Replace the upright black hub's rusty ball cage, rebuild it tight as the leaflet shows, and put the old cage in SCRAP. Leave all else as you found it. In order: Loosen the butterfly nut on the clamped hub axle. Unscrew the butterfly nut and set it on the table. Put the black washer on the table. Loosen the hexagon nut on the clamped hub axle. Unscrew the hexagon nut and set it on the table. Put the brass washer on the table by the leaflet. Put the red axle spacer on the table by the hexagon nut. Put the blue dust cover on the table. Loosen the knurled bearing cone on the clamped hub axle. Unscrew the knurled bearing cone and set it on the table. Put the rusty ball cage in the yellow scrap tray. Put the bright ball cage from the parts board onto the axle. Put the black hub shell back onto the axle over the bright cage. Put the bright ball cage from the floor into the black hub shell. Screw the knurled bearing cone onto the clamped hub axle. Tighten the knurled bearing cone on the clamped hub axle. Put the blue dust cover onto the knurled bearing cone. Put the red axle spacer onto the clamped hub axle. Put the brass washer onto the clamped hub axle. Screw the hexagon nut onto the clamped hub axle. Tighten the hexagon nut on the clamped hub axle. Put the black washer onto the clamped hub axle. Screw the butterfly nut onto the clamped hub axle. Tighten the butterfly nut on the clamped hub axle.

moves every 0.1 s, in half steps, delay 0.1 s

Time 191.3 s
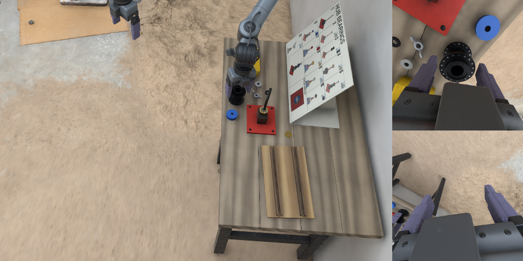C557 R450767521500600500428500570094e493713601 L555820497500600500405500469073e594728567

L500500500500500500460
L500500500500500500460
L500500500500500500460
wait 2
L500500500500500500460
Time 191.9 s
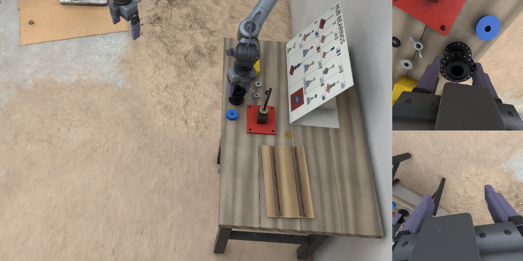C557 R450767521500600500428500570094e493713601 L555820497500600500405500469057e594728567

L500500500500500500490
L500500500500500500490
L500500500500500500490
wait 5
L500488500
L500474500
L500450497
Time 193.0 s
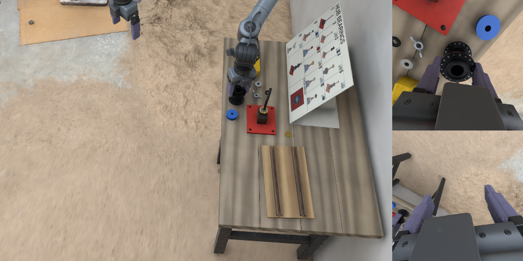C557 R450767521500600500428500570094e493713601 L555819497500600500405500469057e594728567

L503426494
L507410493
L509402492
L513398488500500500500
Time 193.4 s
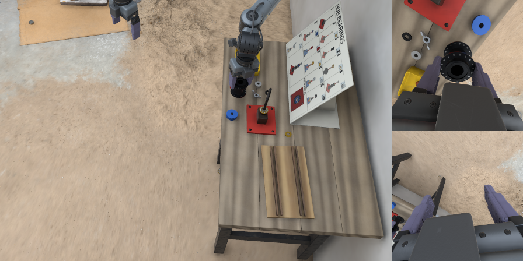C557 R450767521500600500428500570094e493713601 L556802496500600500405500469057e605728567

L518400481
L526406473
L532410464
L542422455
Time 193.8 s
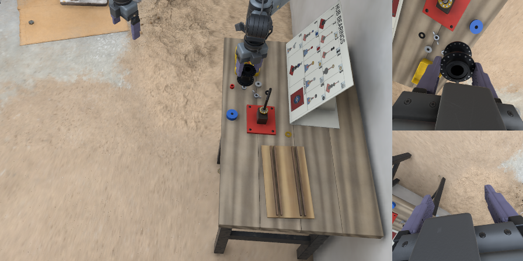C557 R450767521500600500428500570094e493713601 L559783492500600500405500469057e614728560

L550438448
L551458446
L548476449
L542490458
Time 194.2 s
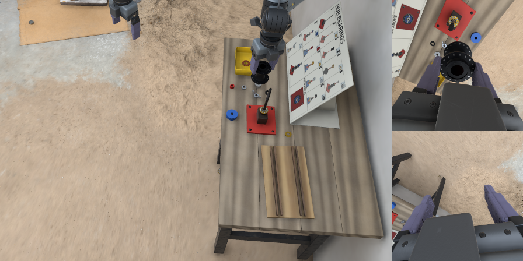C557 R450767521500600500428500570094e493713601 L570769482500600500405500469057e618728553

L534498466
L522502477
L512504486
L506504495
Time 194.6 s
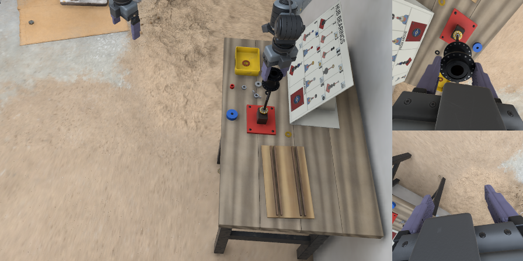C557 R450767521500600500428500570094e493713601 L577768474500600500405500469057e616728551

hold
hold
hold
L500506500
L500514500
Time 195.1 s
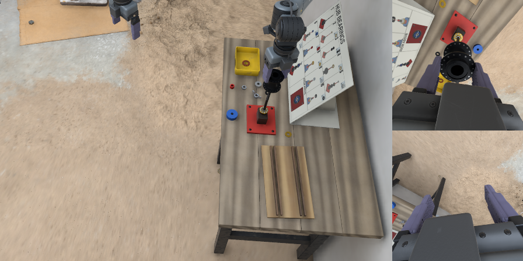C557 R450767521500600500428500570094e493713601 L578769474500600500405500469057e616728551

L499522501
L499530501
L500550500
L500568497
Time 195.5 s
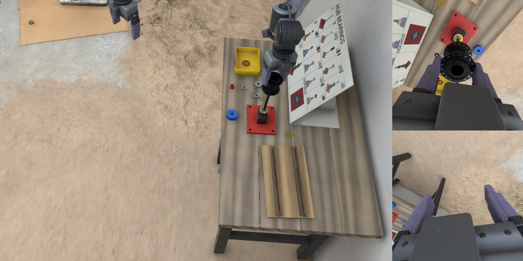C557 R450767521500600500428500570094e493713601 L578774474500600500405500469057e614728553

L499578499
L499576499
L500570503
L500558500
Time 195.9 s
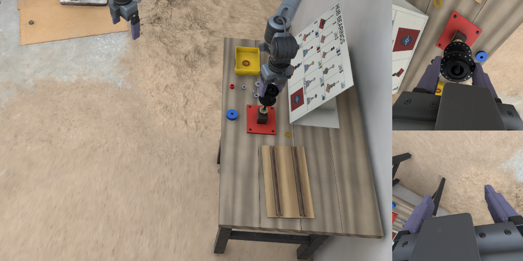C557 R450767521500600500428500570094e493713601 L578791473500600500405500469057e605729557

L500544500
L499530499
L500520500
L501514499
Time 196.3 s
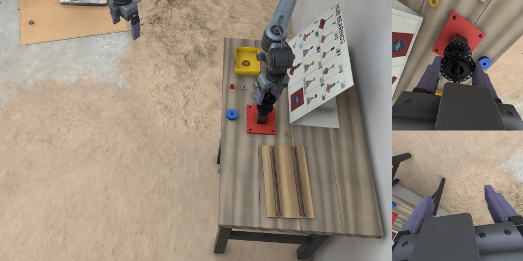C557 R450767521500600500428500570094e493713601 L577802474500600500405500469057e598728557

L501506499
hold
L499500501
hold
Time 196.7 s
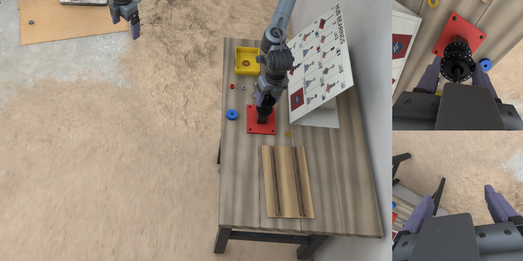C557 R450767521500600500428500570094e493713601 L577803474500600500405500469057e598728557

hold
R500500500500456500500
R500500500500412500500
R499500501500396500500
R500500500500396500500
